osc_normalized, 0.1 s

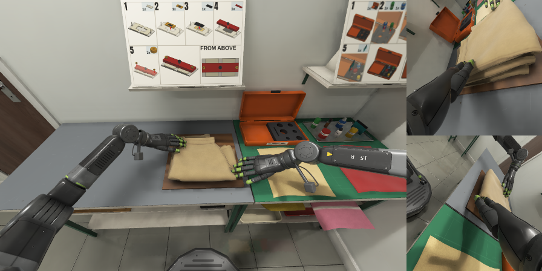R 419 -230 26, 18 2 -98, 4 100 3, 29, tips 55 104 74, 27 143 97, 4 153 102, -18 144 98, -40 123 85. L 543 179 24, 11 -1 -99, -43 90 -6, 29, tips 55 -104 74, 27 -143 97, 4 -154 101, -18 -145 97, -39 -123 85. Base. Head 0 41. Camera 103 -2 583, 71 0 -70, 0 -100 0

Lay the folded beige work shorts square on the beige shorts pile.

[0.000, 0.000, 0.000, 0.000, 0.000, 0.000, 0.70, 0.000, 0.000, 0.000, 0.000, 0.000, 0.000, 0.000, 0.000, 0.000, 0.000, 0.000, 0.000, 0.000, 0.000, 0.000, -0.003, 0.008, 0.000, -0.001, -0.001, 0.012, 0.70, 0.000, 0.000, 0.000, 0.000, 0.000, 0.000, 0.000, 0.000, 0.000, 0.000, 0.000, 0.000, 0.000, 0.000, 0.000, 0.000, 0.000, 0.000, 0.000, 0.000]
